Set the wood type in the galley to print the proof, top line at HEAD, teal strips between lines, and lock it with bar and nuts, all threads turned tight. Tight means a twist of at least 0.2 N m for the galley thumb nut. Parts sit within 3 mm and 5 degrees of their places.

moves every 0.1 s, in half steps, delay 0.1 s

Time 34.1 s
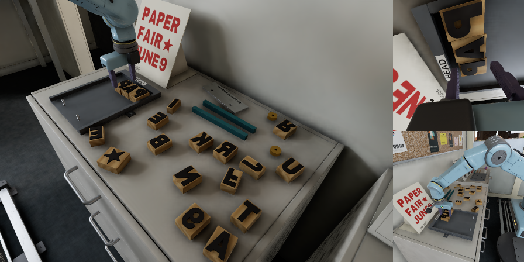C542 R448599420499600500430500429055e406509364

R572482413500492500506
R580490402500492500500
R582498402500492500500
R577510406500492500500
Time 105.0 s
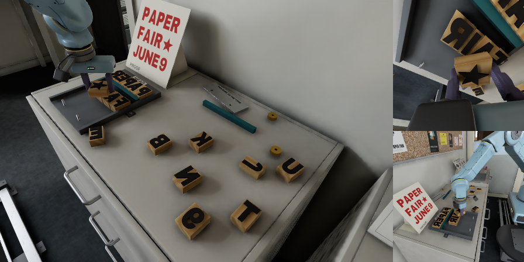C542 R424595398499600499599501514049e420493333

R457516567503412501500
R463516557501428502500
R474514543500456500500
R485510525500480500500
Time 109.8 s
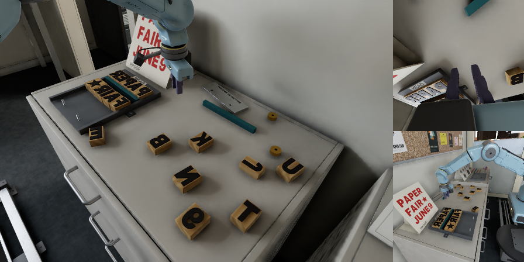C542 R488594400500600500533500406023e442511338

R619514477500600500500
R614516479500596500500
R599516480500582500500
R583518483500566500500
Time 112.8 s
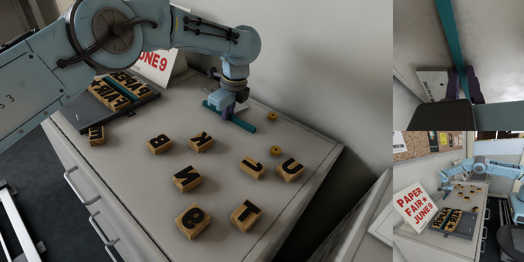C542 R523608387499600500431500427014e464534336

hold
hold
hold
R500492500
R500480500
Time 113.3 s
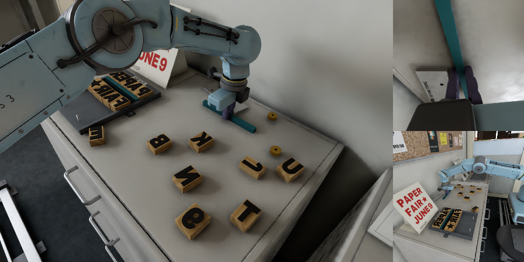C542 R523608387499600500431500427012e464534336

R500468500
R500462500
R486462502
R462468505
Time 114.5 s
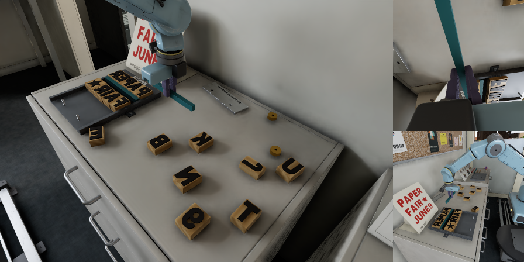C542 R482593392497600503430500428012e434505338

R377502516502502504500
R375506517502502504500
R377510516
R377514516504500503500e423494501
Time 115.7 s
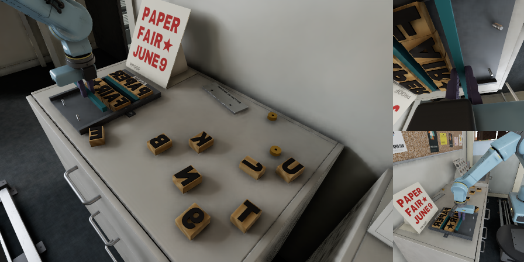C542 R422599399493600507429500430012e397499338

hold
R500510500
R500518500
R502522499
R501520497
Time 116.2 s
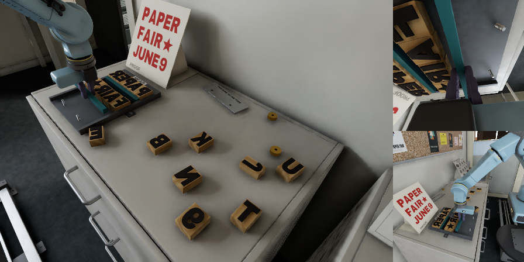C542 R422601400493600507429500430012e398500338

R503514496
R506506493
R506504495499500498500
R501504497496500497500
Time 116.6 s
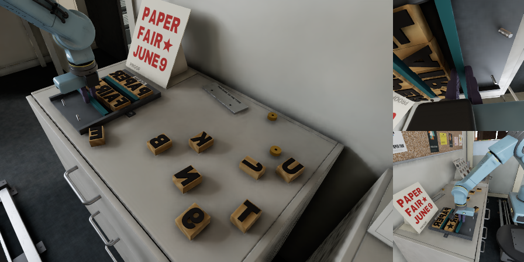C542 R422604399493600507429500430012e398501339

R502508499495500494500
R502508499495500494500
R500508500495500494500
R500508500495500494500
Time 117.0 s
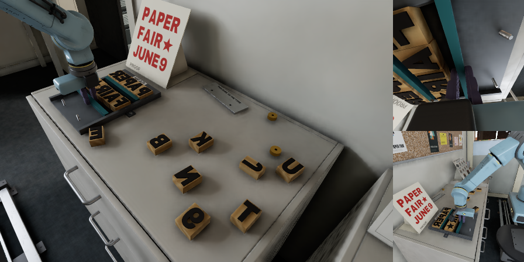C542 R422605399496600504429500430012e396503340

R500506500
hold
hold
R500502500500498500510
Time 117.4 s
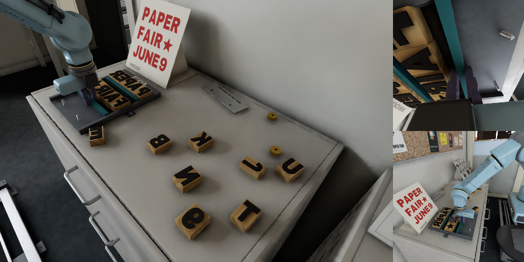C542 R422606399500600501429500430012e394505341

R500502500500500500505
hold
hold
R499496503
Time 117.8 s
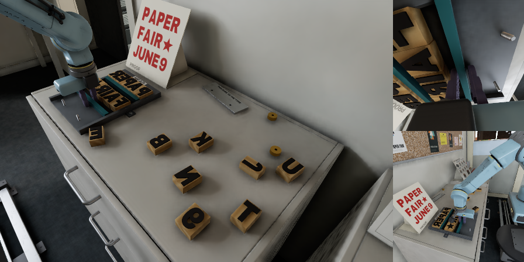C542 R422607398500600501429500430017e394505341

R502492504
R502482504
R501470502
R492470493501500502500
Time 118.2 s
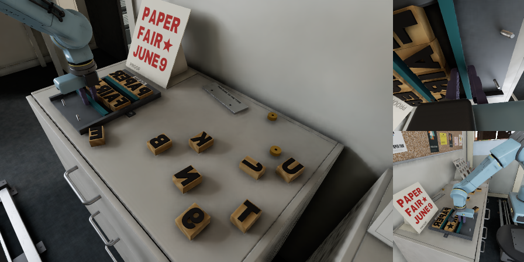C542 R423605399500600501429500430017e394504341

R478482477
R471496472
R475508476
R486518484
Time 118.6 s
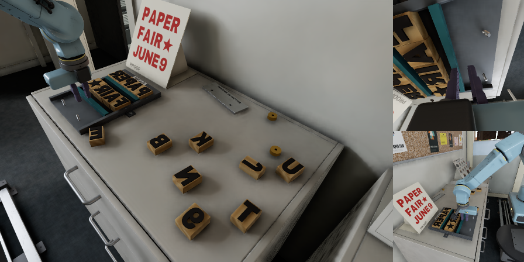C542 R419600395499600501429500430017e391499337

R495526494
R504526505
R512516512
R519506517
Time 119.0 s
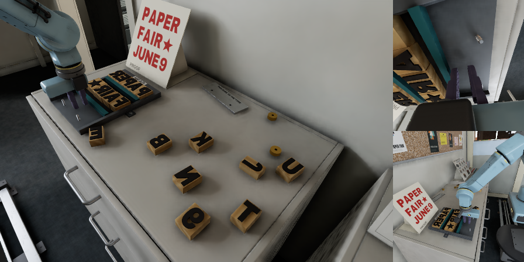C542 R417605394499600501429500430017e391501338

R522502523
R525500524
R525500524
R520502519
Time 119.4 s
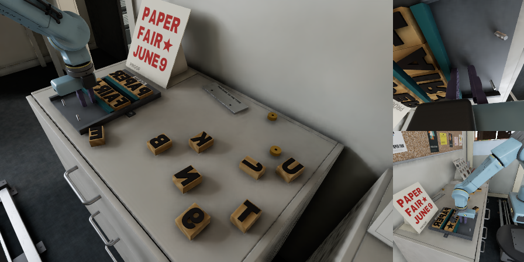C542 R422606398499600501429500430017e394504341

R513500514
R508500507
hold
hold
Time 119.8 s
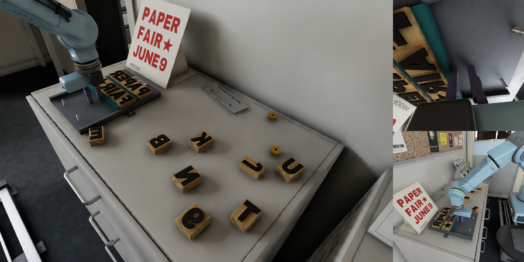C542 R425606401499600501429500430017e396506342

R501500502
R504500503
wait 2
R496498495
R491496491
R491490491
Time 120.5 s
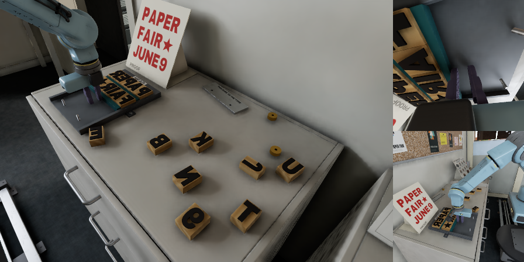C542 R425606401499600501429500430017e396506342

R496484497
R500478500
R502476499500498500500
R520474491500492500500
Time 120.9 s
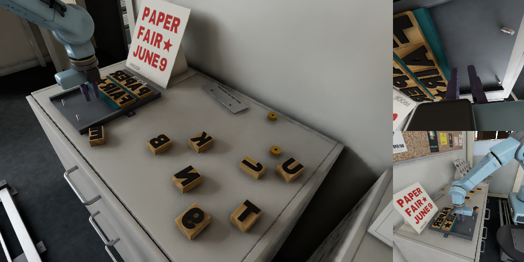C542 R424603400499600501429500430017e395504341

R541474478500484500500
R570476460500472500500
R591480448498458501540
R609482440498452501540
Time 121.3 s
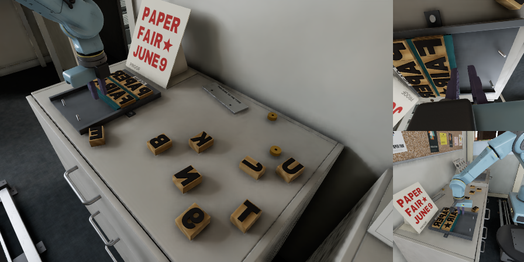C542 R435597394499600501441500419017e401498337

R610486439500450500540
R608488438500450500531
R609490440499450498500
R609494440499450498500
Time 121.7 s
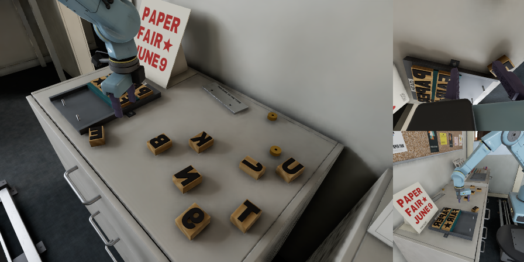C542 R456594382499600501471501404058e420491331

R609498440500450500500
R611500436500450500500
R610504437500452500500
R612506438500450500500
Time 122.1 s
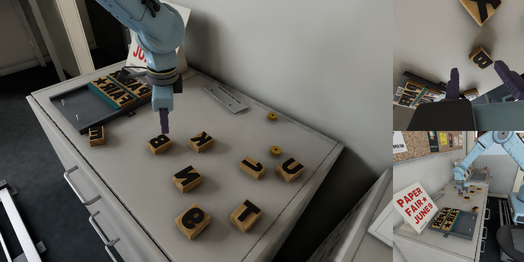C542 R483593367499600501513501401061e438489323

R609510440500450500500
R606512439500450500500
R607514440499450498500
R601518443499452498500
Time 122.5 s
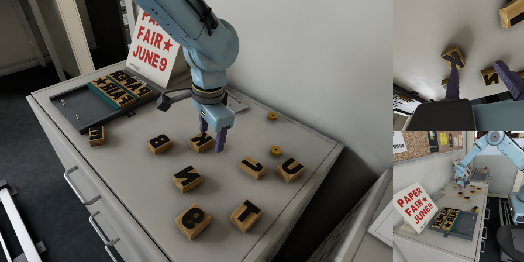C542 R507595354499600501549501413061e457492314

R592520447500458500500
R568518461500472500500
R539514479500486500500
R514506493
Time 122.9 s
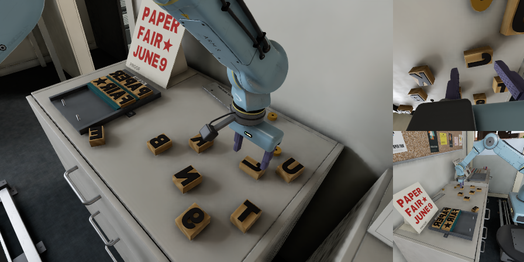C542 R524599344499600500570501428061e471498307

R505502497
hold
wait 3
R500500500500498500500
hold
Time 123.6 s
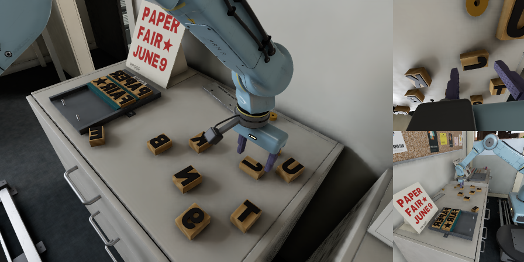C542 R526600344499600500571501429061e473499306

hold
R504508498
R505518496
R505530496
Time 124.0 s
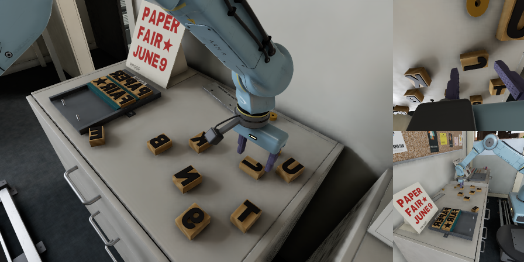C542 R526600343499600500572501430061e473500306

R502534499501500497500
R502528499
R503516496500500500500
hold
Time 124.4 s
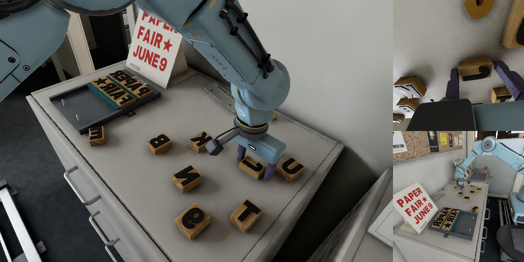C542 R527606343500600501571500430061e475503307

hold
R498500501
hold
R500500500
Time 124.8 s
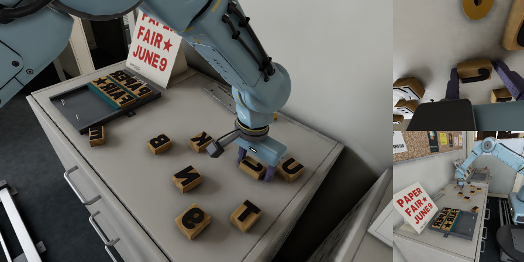C542 R527607342500600500571500430061e476504307

hold
R500500500500500500482
hold
hold
hold
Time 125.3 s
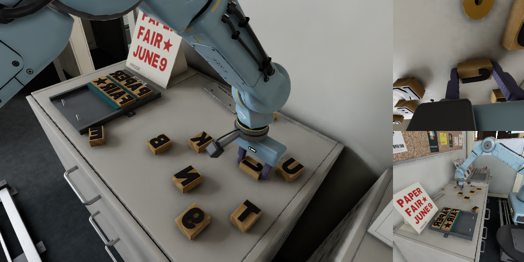C542 R527607342500600500571500430050e476504307

hold
hold
R500494500
R500482500500500500490
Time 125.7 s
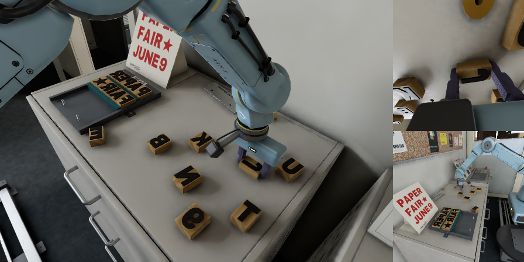C542 R527607342500600500571501430050e476504307

R500470500
R500462500
R491462504500504500500
R474466515500512500500
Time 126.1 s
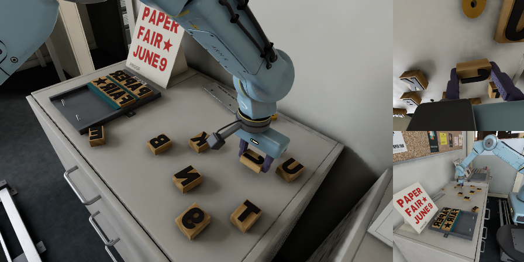C542 R527601342500600501571500430049e474500306

R445474528500524500500
R418478541500540500500
R398478551500552500500
R392482553500556500500
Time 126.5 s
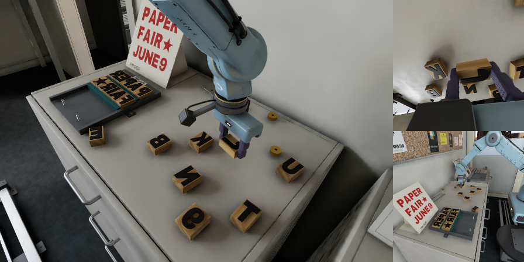C542 R516596348500600501557501418049e464494309

R389486555500558500500
R391492554498556501500
R387496556499556503500
R389498555500556500500
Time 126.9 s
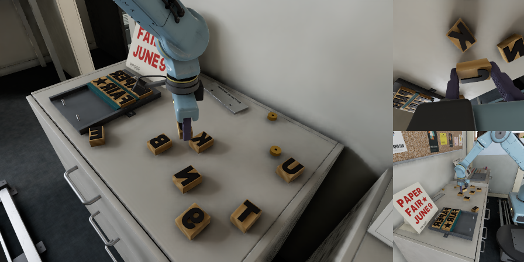C542 R492592360500600500518500402049e446488318

R391500554500556500500
R391506554500556500500
R391510554500558500500
R389514555500560500500
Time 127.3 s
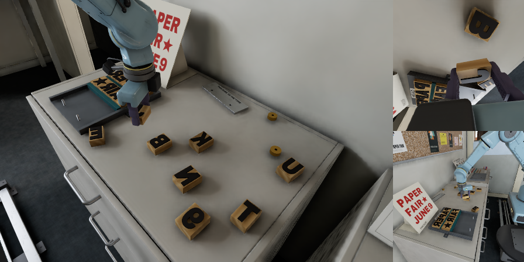C542 R464593373500600500470500405049e427487326

R394518552501558502500
R403522548501552502500
R420520540500540500500
R448516525500522500500
